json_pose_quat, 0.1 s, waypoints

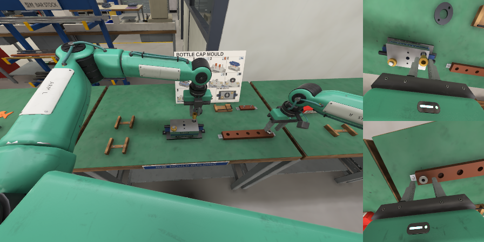R 563 -370 55, 1 -1 -100, -22 98 -1, 46. L 537 19 122, 0 0 -100, 22 -98 0, 24. Camera 131 12 543, 63 11 -77, 17 -98 0
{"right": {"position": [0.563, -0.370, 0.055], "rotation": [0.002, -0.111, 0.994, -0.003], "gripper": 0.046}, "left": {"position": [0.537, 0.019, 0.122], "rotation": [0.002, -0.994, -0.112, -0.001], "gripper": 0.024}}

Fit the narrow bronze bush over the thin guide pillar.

{"right": {"position": [0.563, -0.369, 0.056], "rotation": [-0.002, -0.114, 0.993, 0.000]}, "left": {"position": [0.538, 0.019, 0.117], "rotation": [0.006, -0.994, -0.107, -0.002], "gripper": 0.000}}
